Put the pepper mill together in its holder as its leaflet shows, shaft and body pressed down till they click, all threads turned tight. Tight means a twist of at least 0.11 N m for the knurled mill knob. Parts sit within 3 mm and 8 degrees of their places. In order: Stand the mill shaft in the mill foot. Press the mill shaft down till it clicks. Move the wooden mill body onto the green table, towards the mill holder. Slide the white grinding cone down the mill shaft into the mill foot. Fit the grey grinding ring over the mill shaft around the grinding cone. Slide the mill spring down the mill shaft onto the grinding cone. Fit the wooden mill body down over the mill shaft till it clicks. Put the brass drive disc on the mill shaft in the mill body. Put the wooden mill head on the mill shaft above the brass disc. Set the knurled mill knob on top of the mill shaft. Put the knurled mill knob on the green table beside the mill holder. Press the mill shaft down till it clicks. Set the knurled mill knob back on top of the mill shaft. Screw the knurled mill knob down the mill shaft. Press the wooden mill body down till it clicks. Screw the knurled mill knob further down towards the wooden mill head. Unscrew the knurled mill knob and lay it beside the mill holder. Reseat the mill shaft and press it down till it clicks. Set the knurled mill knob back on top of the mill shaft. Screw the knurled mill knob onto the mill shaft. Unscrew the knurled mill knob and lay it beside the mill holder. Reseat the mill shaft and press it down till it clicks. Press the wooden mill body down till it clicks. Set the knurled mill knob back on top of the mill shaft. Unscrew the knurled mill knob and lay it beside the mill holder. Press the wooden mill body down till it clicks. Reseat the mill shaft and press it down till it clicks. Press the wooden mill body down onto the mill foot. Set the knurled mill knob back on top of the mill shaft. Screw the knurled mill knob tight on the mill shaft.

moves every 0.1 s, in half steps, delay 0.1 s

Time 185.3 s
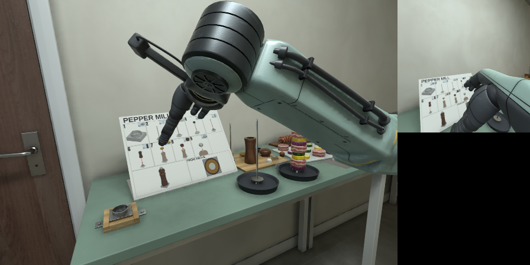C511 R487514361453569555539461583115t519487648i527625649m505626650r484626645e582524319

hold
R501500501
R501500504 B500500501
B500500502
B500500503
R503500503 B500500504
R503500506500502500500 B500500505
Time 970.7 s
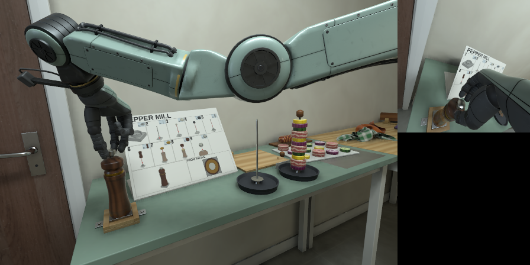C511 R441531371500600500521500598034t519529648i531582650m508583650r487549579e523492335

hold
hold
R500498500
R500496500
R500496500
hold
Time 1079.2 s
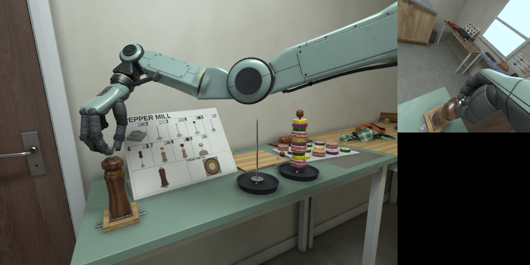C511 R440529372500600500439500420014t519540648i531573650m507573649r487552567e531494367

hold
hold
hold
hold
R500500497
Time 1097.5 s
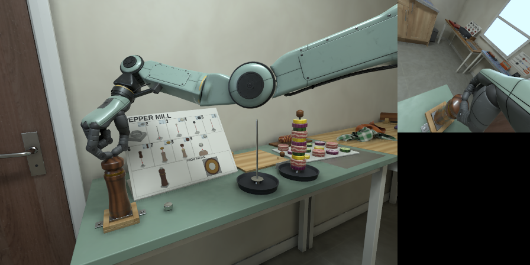C511 R440537372500600500440500420000t523546628i525566630m508554576r486551568e531497367

Rt501507497i501494496
Rt500502499i500498499
Rt500499500i501500500
Ri500501500
Rt500499500
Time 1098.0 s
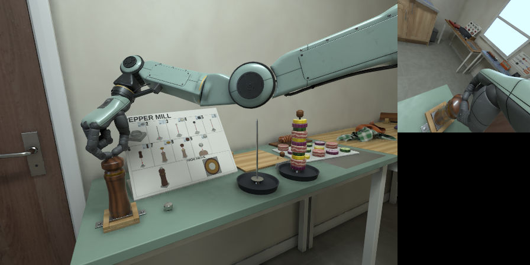C511 R440537372500600500440500420000t523545628i526566630m508554575r486551568e532497367

Rt500498500i500502500
Rt500496500i500504500
Rt500492500i499509500m500499504r500499503
Rt500494500i498510500m500498508r500498507
Ri498508501m500498509r501497508
Ri498505501m500499508r500498508
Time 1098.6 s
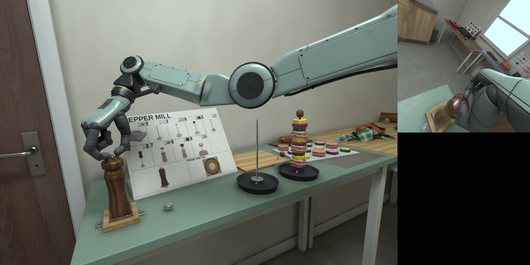C511 R440538372500600500440500420007t522538628i524576630m508552581r486550572e532497367

Ri499501500m500500507r500499506
Rt500503499i500497499m500501503r500500502
Rt500507498i501493498m500501498r500501497
Rt501510497i502490497m500500496r500500496
Rt500497501i500500501m500500502r500500502
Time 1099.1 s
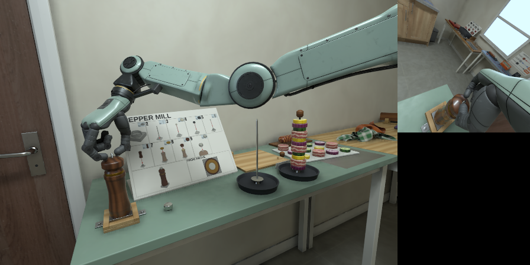C511 R440538372500600500440500420003t522542627i524574629m508553587r486549577e532497367

R500496500t500498500i500499500m500500502r500500502
R500492500t499493502i499504502m500500503r500500504
R500486500m500500502
R501484502
R501484502t500499501
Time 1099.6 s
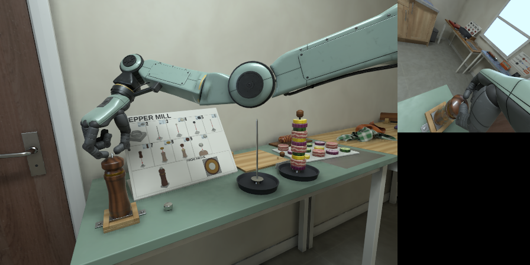C511 R440536372500600500440500420006t522539628i524574630m508552589r486548580e531496367

R500486500
hold
hold
R500500500
hold
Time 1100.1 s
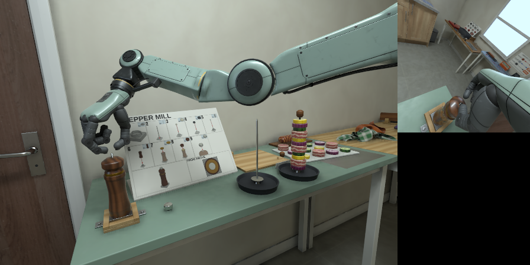C511 R440533372500600500440500420007t522538629i524575630m508552590r486548580e531495367

hold
R500486500498506501500
R501476502495512504500
R504482502495518507500
R504492502494524508500
R503494500492528509500
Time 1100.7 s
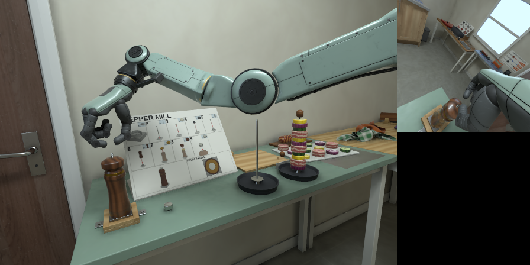C511 R440529372495600497430494429007t522538629i524575630m508552590r486548580e534504367

R503494500492532509500
R503496500492532509500
R504496502492532509500
R506494500492532509500
R504494499492532512500
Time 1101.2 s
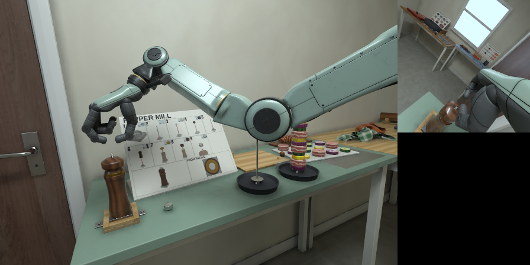C511 R441527372484598493412482455007t522538629i524575630m508552590r486548580e542519364

R503496500492532512500
R503496500492530509500
R504494499492530509500
R504496499493532511500
R503496500493532511500
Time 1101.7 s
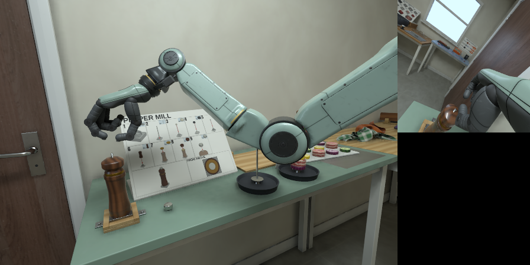C511 R441526372471595492406470485007t522538629i524575630m508552590r486548580e549531359

R503494500493532511500
R503494497493528511500
R503496497494526508500
R503496500495522507500
R500496500497516505500
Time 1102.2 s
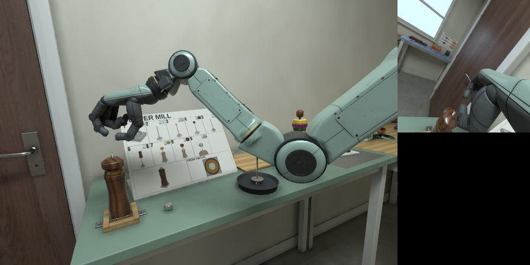C511 R441524372461592495409462512007t522538629i524575630m508552590r486548580e554539354

R502500499497512503500
R502498499500508503500
R500498500501504502500
hold
hold
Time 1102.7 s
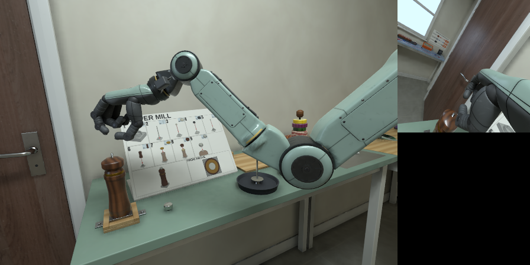C511 R441524372459591497410460519007t522538629i524575630m508552590r486548580e555540352

hold
Rt504502501i499505503m500500501
Rt529516502i498521511m499501517r500499508
Rt550536494i502563507m496537554r498510539
Rt552555478i504578492m497599551r494560563
Rt528563463i510565480m499621517r491612537
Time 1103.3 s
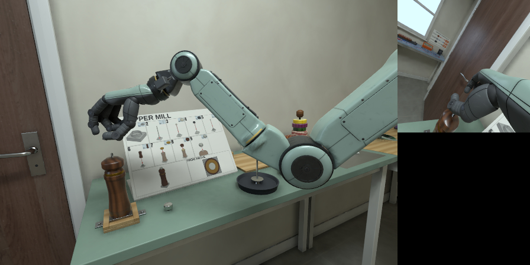C511 R441524372459591497410460519023t572569625i524634640m504588645r484559622e555540352

Rt500554463i510532482m501590483r493613496
Rt485535476i507511491
Rt488514491i502499501m500507493
Rt495494505i493474520m499474515r500494504
Rt494474515i489436531m499417518r503442525
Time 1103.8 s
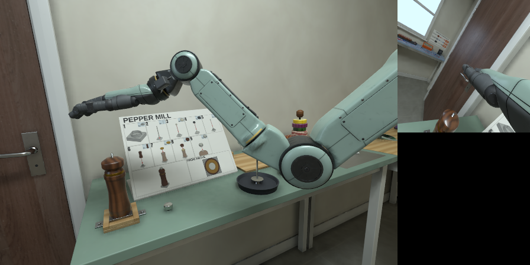C511 R441523372459591497410460519027t570623589i533664624m505676629r477671619e555540352

Rt483457515i491407523m502385479r507392502
Rt468447504i498417506m503409447r508393456
Rt465454493i501452496m504458446r506437442
Rt476471493i501481496
Rt488490495i500497499m500499492r501498489
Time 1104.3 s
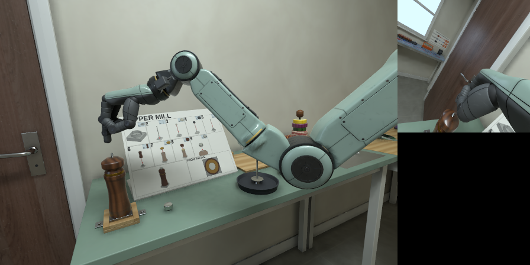C511 R441523372459591497410460519000t533556600i523561650m508552593r486548587e555540352

Rt497498498m500500497r500500493
R503504500t498498499i500501500
R506512500t498498499i499502501
R506518500t498498499i500499500
R503518500
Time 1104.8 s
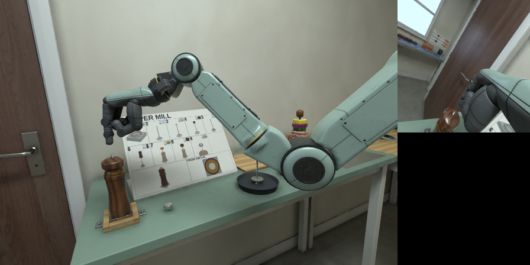C511 R442525372459591497410460519000t528554597i523560650m508552590r486548580e556541352

R502512499
R500508500
hold
hold
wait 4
R497504500
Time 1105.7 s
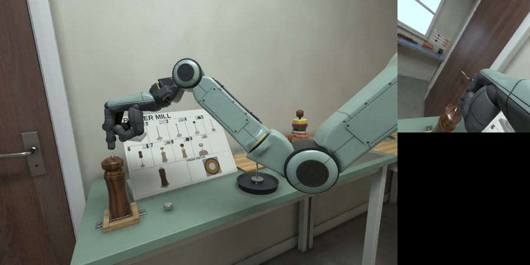C511 R442528372459591497410460519000t527553597i523558649m508552590r486548580e557542351

R496506501
R497508500
R500508500
R500508500
R500506500
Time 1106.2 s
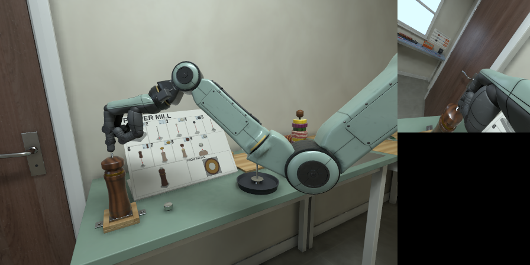C511 R442530372459591497410460519000t527553597i523558649m508552590r486548580e558543351

R500506500
R498506501
R498506501
R498508501
R498512501
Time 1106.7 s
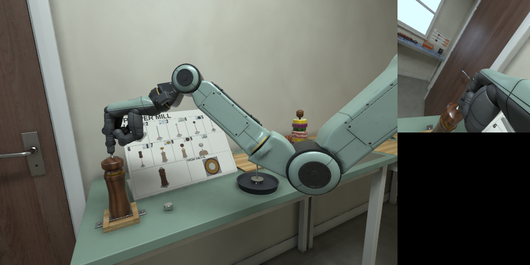C511 R441531372458591497410460519000t527553597i523558649m508552590r486548580e558543351

R500514500499500498500
hold
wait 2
R498514501
R498518501
R498520501i500498499
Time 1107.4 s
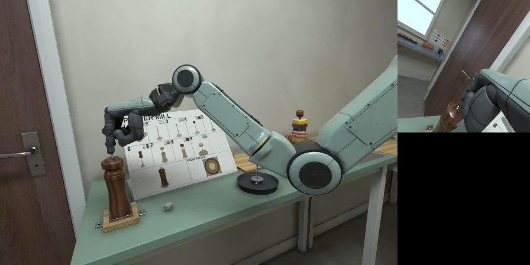C511 R442531372458591496411459519000t527553597i523559649m508552590r486548580e558543351

R498522501
R497524500
Ri500501500
R498524501
Ri499502501
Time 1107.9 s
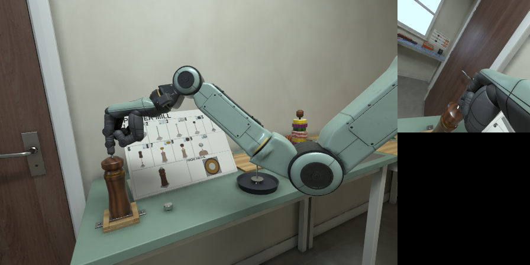C511 R442531372458590496411459519000t527553597i523559649m508552590r486548580e559544351

Ri499503501
Ri500496499
hold
R496524501
Ri500497499
R497520500
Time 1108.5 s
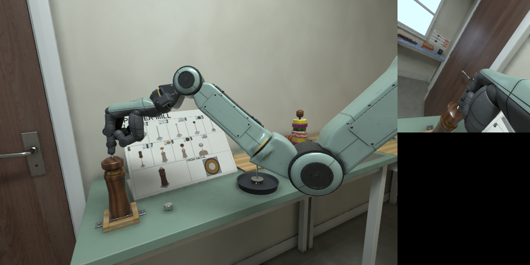C511 R442531372457590496411459519000t527553597i523558649m508552590r486548580e559544351

R497516500
R497510500
R498504501
R500500500
R500494500
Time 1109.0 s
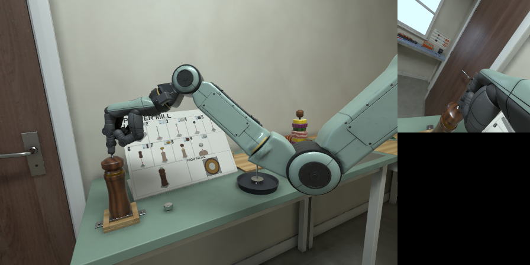C511 R442531372459591496410460519000t527553597i523557649m508552590r486548580e558543351

R500488500i500499499
R500486500
R500488500i500501500
R500492500
hold
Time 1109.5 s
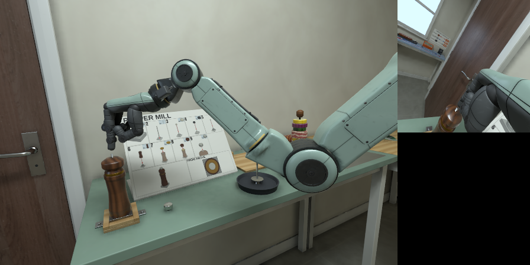C511 R442528372459591496410460519000t527552597i524555648m508552590r486548580e557542351

hold
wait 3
R500488500
R500478500
R500478500
R500484500
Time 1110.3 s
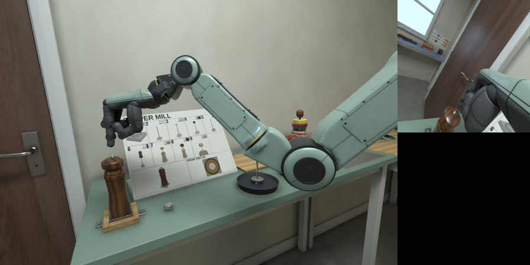C511 R441525372459591496410460519000t527552597i524555648m508552590r486548580e555540352

hold
hold
hold
Rt500502502i499506502
Rt499499520i498516504
Rt496479545i496541506
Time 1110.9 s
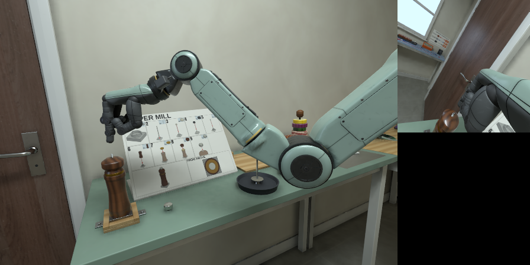C511 R441523372459591496410460519000t527552598i523558649m508552590r486548580e555540352

Rt492446548i496553501
Rt494441531i498551497
Rt497457508
Rt499480498
Rt500492498i500511497
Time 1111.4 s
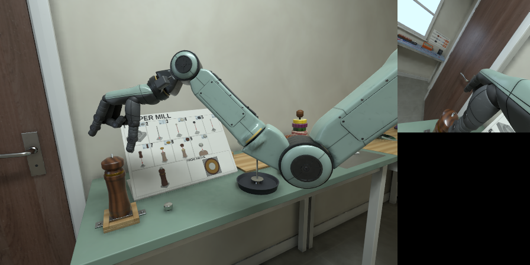C511 R441523372459591496410460519073t520492649i520616651m508552590r486548580e555540352

Rt500496499
Rt500501500i500502499
R500500500502496499500t500505501i500495501
R500500500503490497500t500508501i500491501
R498500501503482495500t500510500i500490500
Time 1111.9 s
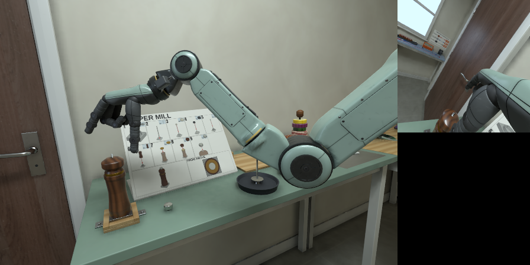C511 R441523372460591496409461516076t520491648i520619650m508552590r486548580e554539353

R497502500506476492500t500511500i500490500
R497504500508472491500t500511500i500490500
R497504500507468489500t500510500i500490498
R496504501507468489500t500509498i500489492
R496502501507468489500t500510492i501489487
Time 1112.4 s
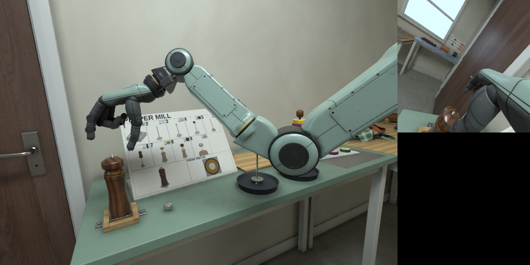C511 R441525372469595493406469490051t520507649i520602649m508552590r486548580e549532359

R497502500507466489500t501512484i502490483
R497502500507468489500t502510482i502491488
R497504500507468489500t502508488i502491494
R497504500509468489500t501508495i501491499
R494502500509468489500t500509499i501490500
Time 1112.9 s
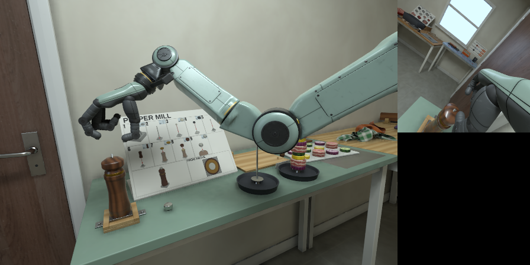C511 R441526372482598492411480459026t522523630i522585631m508552590r486548580e542520364

R496502498507468489500t500508499i501495500
R496504498507468489500t500506500i501495500
R496504498508468491500t500506500
R496502498508470491500t500499500i500499500
R499502498508472491500t500499499i500496499m500500498r500500498
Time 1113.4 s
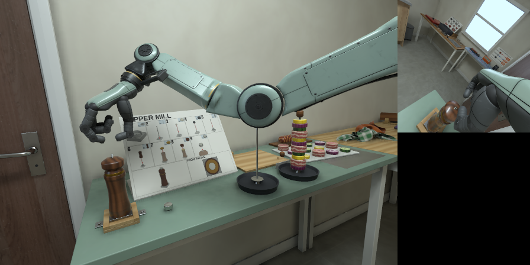C511 R440527372494600496427493432010t522535629i524576631m508552590r486548580e534503367

R499508498506478492500t500498500i500499500m500501500r500500499
R499520498505482493500t500504500m500500501
R498526501502490496500m500500501r500500501
R498524501500496500500t500502499i500498499
R500516500t501504497i501494497m500500496r500501497
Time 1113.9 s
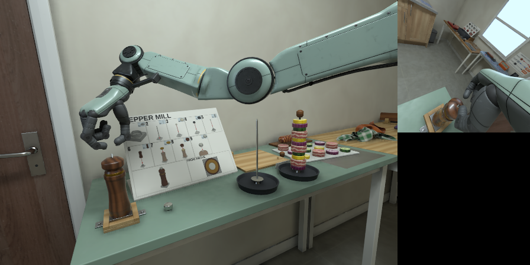C511 R440531372500600499439500420009t522536629i524575631m508552590r486548579e531494367

Rt500501500i499500500m500500501r500501500
R500500500t500502500i500499500m499500500r500500499
Rt500500502i500504502m500500502r500500502
Rt500500501i500502501
Rr500500501
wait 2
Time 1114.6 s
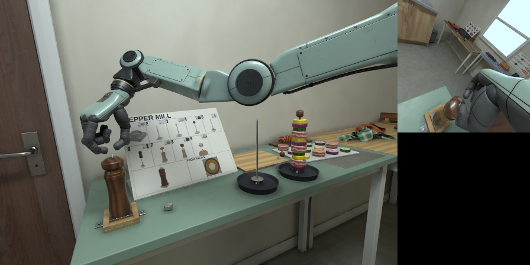C511 R440533372500600499440499420007t522538629i524575631m508552589r486549580e531496367

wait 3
R500506500t500502500i500498500
R500510500t500503499i500497499
R500514500t500501500i500499500
R500514500t500502499i500498499
R502512499t500504498i500496498m500500497r500500497
R502508499t500499500i500499500m500500501r500499500
